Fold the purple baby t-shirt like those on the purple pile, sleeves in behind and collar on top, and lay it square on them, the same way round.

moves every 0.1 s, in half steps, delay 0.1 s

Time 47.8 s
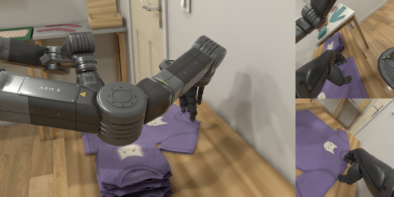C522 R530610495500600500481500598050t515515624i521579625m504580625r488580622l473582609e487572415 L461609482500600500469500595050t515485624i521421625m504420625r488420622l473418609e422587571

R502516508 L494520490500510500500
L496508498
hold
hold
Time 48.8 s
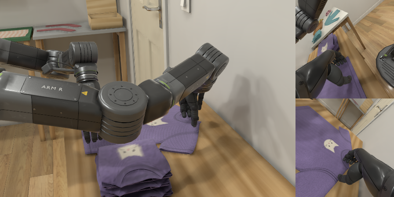C522 R531614497500600500478500597050t515515624i521579625m504580625r488580622l473582609e487573419 L460614480500600500477500597050t515485624i521421625m504420625r488420622l473418609e422590569

L498496502
hold
hold
R498500500 L498502500
R498504500 L498506500
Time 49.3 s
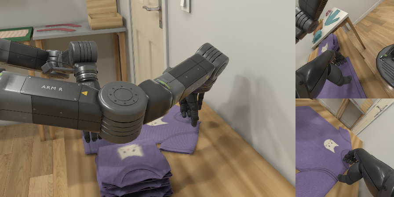C522 R531614497500600500478500597050t515515624i521579625m504580625r488580622l473582609e487573419 L460614480500600500477500597050t515485624i521421625m504420625r488420622l473418609e422590569

R498510500 L498510500
R496512500 L498512500
R496510500 L498512500
R496510500 L498512500
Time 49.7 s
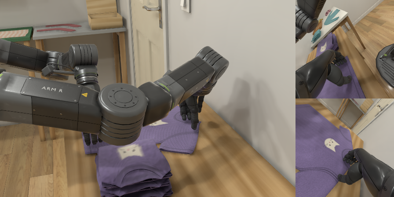C522 R531617497499600500478500597050t515515624i521579625m504580625r488580622l473582609e487574419 L460616480500600500477500597050t515485624i521421625m504420625r488420622l473418609e421591569

R496510500 L498510502
R496508500 L498508502
hold
R498500500
